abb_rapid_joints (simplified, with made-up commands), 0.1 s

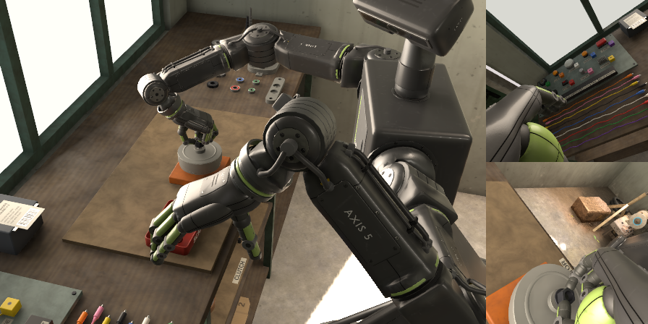R joints 89 29 -106 61 106 -113 -164, 483 -276 112, -1 -5 -100, -96 -28 3, 6, tips 18 31 107, 18 61 108, 7 45 62, -10 43 56, -22 42 51. L joints 33 101 14 106 103 -97 19, 327 441 457, 0 0 -100, -100 0 0, 96, tips 15 12 123, 21 -106 124, 4 -106 125, -13 -107 122, -28 -104 102. Torso joints 399. Base. Camera 227 951 976, 9 -80 -59, -99 -12 1
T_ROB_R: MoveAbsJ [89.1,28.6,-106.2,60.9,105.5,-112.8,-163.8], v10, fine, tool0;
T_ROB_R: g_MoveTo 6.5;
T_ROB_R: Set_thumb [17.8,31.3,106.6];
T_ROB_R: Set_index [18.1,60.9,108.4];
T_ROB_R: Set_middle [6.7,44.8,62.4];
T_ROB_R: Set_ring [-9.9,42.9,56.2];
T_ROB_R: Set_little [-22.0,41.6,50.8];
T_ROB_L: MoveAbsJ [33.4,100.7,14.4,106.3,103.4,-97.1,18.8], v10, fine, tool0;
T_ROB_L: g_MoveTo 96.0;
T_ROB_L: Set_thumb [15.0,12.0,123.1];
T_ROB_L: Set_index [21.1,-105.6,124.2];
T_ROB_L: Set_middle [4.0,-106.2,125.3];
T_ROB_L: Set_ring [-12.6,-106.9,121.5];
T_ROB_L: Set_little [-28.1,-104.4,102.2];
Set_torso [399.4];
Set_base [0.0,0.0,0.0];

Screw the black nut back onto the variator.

T_ROB_R: MoveAbsJ [89.0,28.5,-106.2,60.9,105.5,-112.8,-163.7], v10, fine, tool0;
T_ROB_R: g_MoveTo 0.0;
T_ROB_R: Set_thumb [18.4,40.0,102.0];
T_ROB_R: Set_index [20.4,48.9,101.4];
T_ROB_R: Set_middle [6.6,44.8,62.3];
T_ROB_R: Set_ring [-10.1,42.7,56.1];
T_ROB_R: Set_little [-21.7,41.6,50.7];
Set_base [-0.1,-0.2,0.0];
